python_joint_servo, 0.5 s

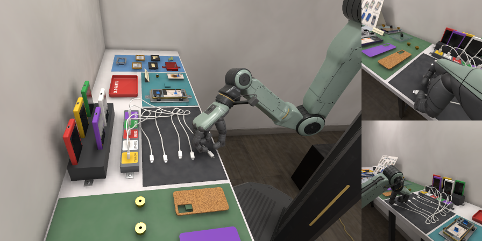R joints -38 -5 127 28 -92 -4, 300 345 18, -33 17 -93, 53 85 -3, 8, tips 22 37 129, 24 76 130, 8 52 90, -14 48 80. Torso joints 623. Base. Camera 107 832 532, 44 -66 -61, -79 -61 9
arm.servo_j([-0.662, -0.086, 2.225, 0.496, -1.603, -0.062])
arm.gripper.move(0.008)
arm.move_thumb(0.022, 0.037, 0.129)
arm.move_index(0.024, 0.076, 0.130)
arm.move_middle(0.008, 0.052, 0.090)
arm.move_ring(-0.014, 0.048, 0.080)
torso.move(0.623)
base.move(0.000, 0.000, 0.000)

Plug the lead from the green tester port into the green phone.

arm.servo_j([-0.740, -0.011, 2.161, 0.325, -1.503, 0.189])
arm.gripper.move(0.009)
arm.move_index(0.023, 0.076, 0.130)
